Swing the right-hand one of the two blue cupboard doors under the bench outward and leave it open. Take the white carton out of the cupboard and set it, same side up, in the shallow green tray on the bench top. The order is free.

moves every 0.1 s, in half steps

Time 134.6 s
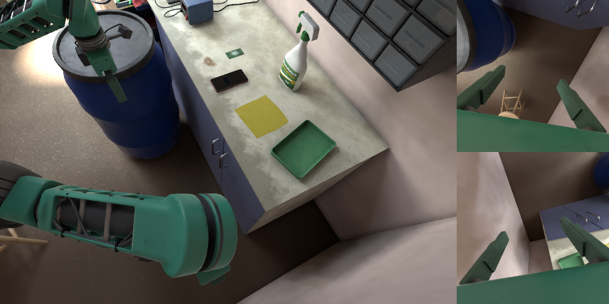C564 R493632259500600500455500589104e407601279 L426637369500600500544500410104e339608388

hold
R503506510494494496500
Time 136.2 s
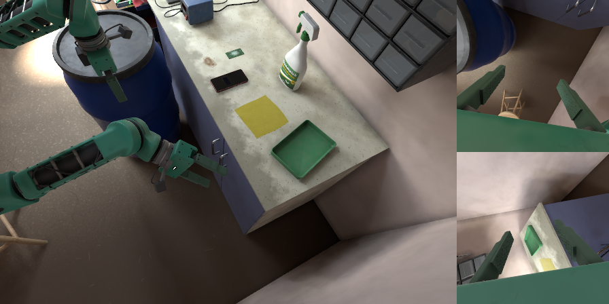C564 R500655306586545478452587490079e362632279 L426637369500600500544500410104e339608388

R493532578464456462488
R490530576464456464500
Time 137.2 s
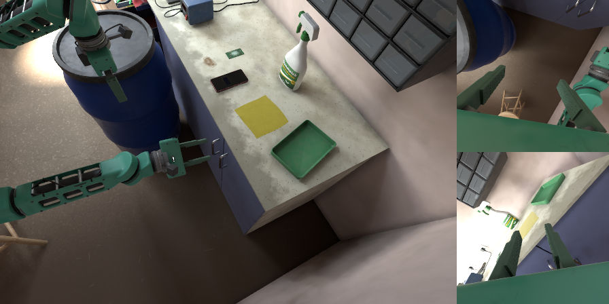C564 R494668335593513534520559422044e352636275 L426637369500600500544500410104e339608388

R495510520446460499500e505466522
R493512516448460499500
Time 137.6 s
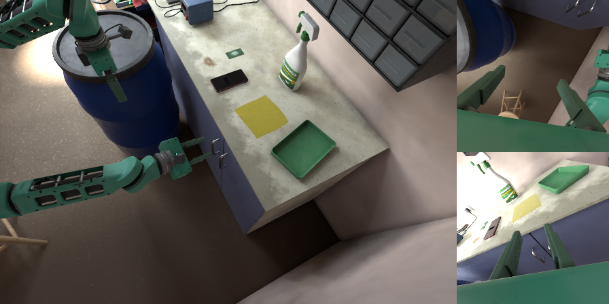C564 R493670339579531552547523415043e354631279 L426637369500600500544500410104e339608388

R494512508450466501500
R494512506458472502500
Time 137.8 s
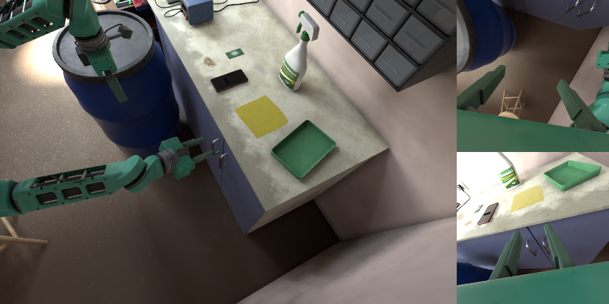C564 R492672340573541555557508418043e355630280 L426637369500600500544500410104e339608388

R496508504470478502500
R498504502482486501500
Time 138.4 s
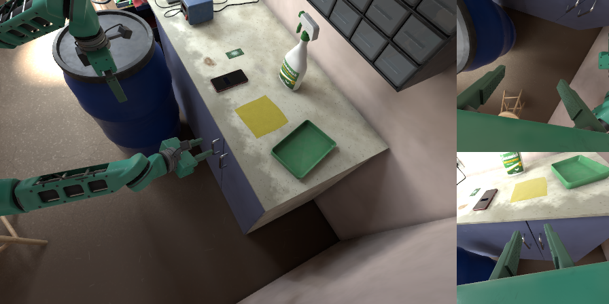C564 R492673340568547556564500423043e358630281 L426637369500600500544500410104e339608388

R500510502e500498498 L500512500e504518498
R500524500e502504500 L500524500e502528498
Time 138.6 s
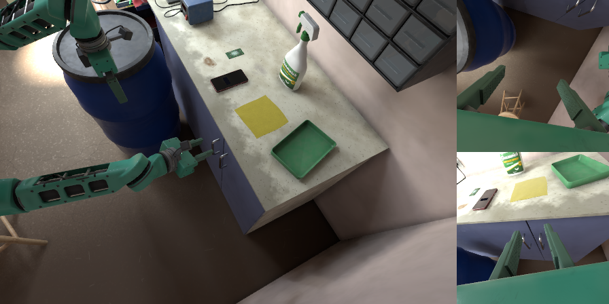C564 R492674340568547556564500423043e358630281 L426639369500600500544500410104e339609388

R500530498e500514500 L500528500e500528500
R500526500e500520500 L500526500e500522500
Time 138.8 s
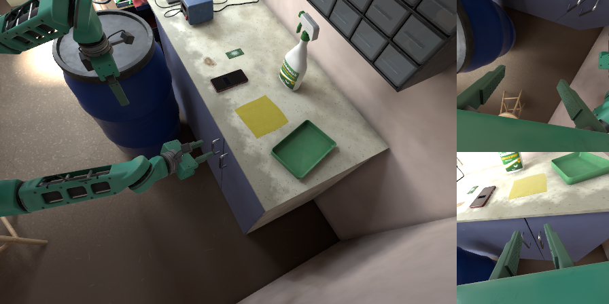C564 R492677340568547556563500423043e358631281 L426642369500600500545500410104e339612388

R498522500e498520498 L500520500e500520500
R500520500e498518498 L500520500e500520500
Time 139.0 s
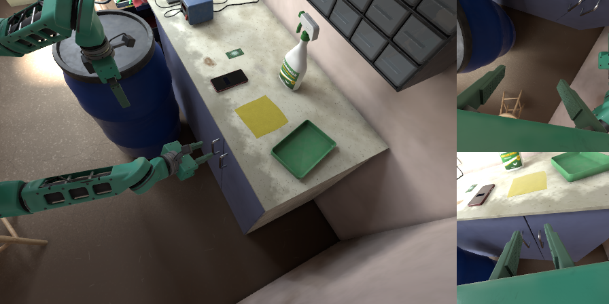C564 R492679340568547556563500423043e358633281 L426644369500600500544500410104e339614388

R500520500e498518498 L500518500e500520500
R500518500e500518498 L500518500e500518500
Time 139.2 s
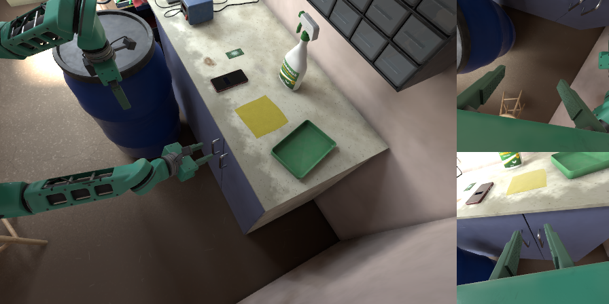C564 R492681340568547556563500423043e358635281 L426646369500600500544500410104e339616388

R500518500e498518498 L500518500e500518500
R500518500e498520500 L500520500e500520500
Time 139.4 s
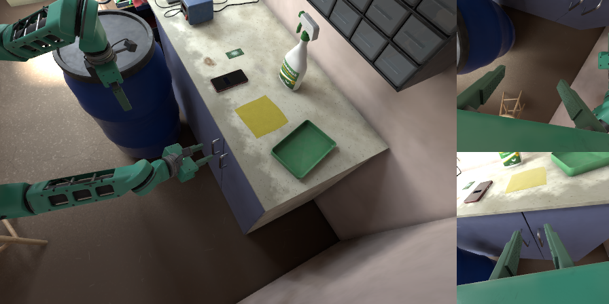C564 R492683340568547556563500423043e358637281 L426648369500600500544500410104e339618388

R500518500e498520498 L500520500e500520500
R500520500e498520498 L500518500e500520500
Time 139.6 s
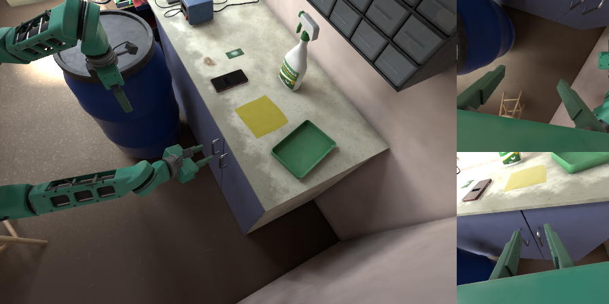C564 R492685340568547556563500423043e358639281 L426650369500600500544500410104e339620388

R500522500e500520500 L500520500e500520500
R500522500e500520500 L500522500e500520500
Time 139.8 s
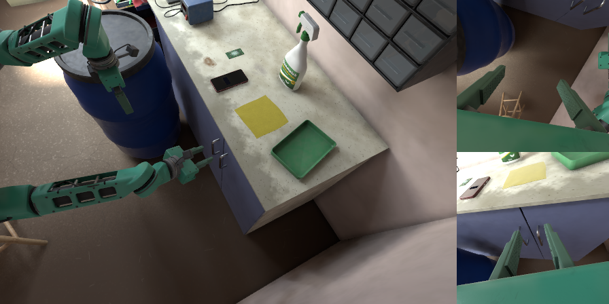C564 R492687340568547556564500423043e358641281 L426652369500600500544500410104e339622388

R500518500e498520498 L500518500e500518500
R500518500e498520498 L500518500e500520500
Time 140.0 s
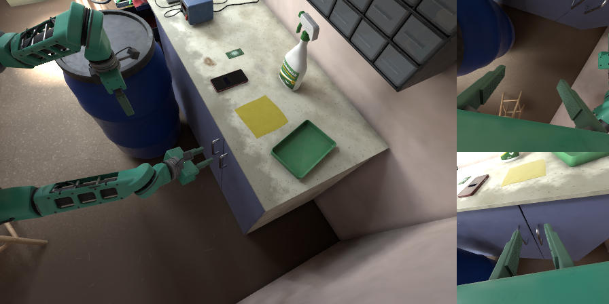C564 R492689340568547556563500423043e358643281 L426654369500600500544500410104e339624388

R500520500e500520498 L500520500e500520500
R500520500e500520500 L500520500e500520500
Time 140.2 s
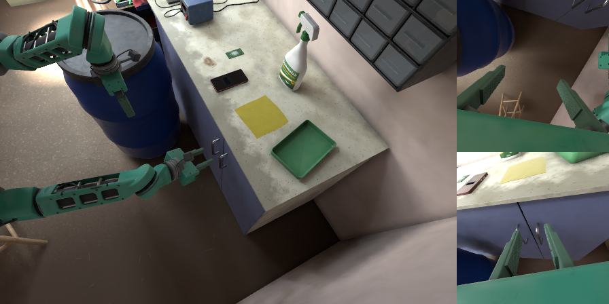C564 R491692340568547556564500423043e358645281 L426656369500600500544500410104e339626388

R500520500e500520500 L500520500e500520500
R500520500e500520500 L500522500e500522500
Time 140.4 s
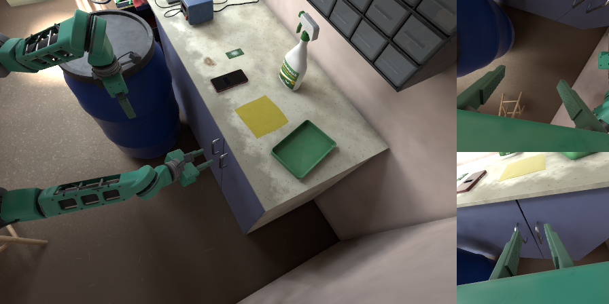C564 R492693340568547556564500423043e358647281 L426658369500600500544500410104e339628388

R500520500e500520498 L500520500e500520500
R500520500e500520498 L500520500e500520500
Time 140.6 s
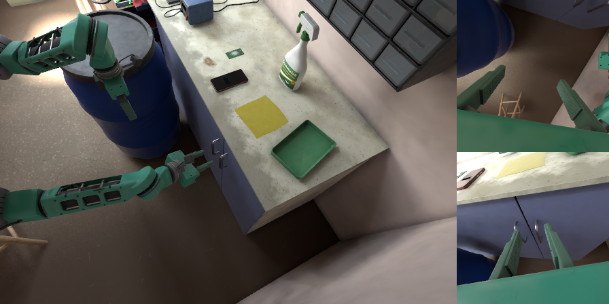C564 R491696340568547556563500423043e358649281 L426660369500600500544500410104e339630388

R500518500e500520498 L500518500e500518500
R500520500e500518500 L500520500e500520500
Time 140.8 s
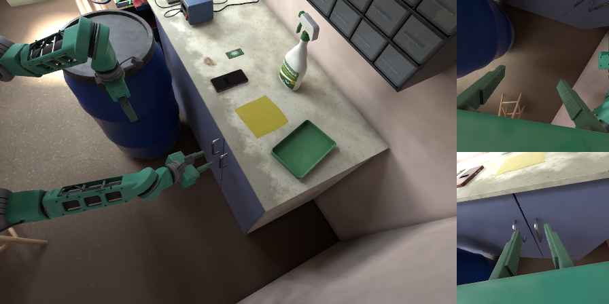C564 R492697340568547556564500423043e358651281 L426662369500600500544500410104e339632388

R500518500e500518500 L500516500e500518500
R500520500e500518500 L500520500e500520500
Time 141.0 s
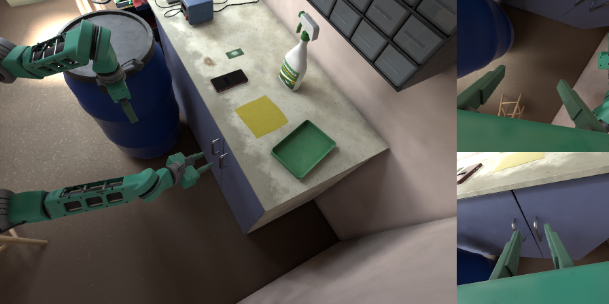C564 R492699340568547556563500423043e358653281 L426664369500600500544500410104e339634388

R500518500e500518498 L500518500e500518500
R500516500e498518498 L500518500e500516500
